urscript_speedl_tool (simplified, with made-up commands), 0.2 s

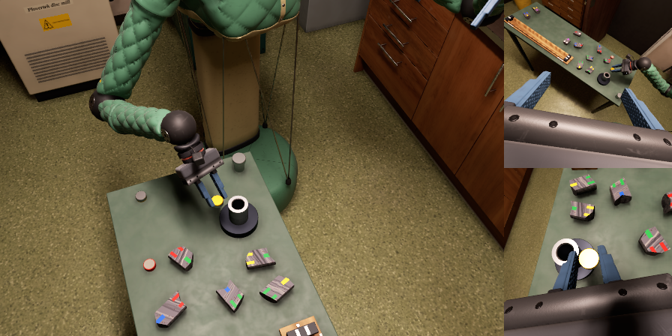R -93 993 637, 43 73 -53, -77 -1 -64, 31. L 368 503 747, -56 62 -54, -71 -3 70, 110. Camera 1125, 0 80 59, 100 0 0

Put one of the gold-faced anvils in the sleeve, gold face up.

right: speedl(in_tool([0.054, -0.131, 0.060, 0.03, -0.01, -0.04]), a=5)
right: rq_move(202)
left: speedl(in_tool([-0.001, -0.001, -0.001, 0.00, 0.00, 0.00]), a=5)
left: rq_move(0)
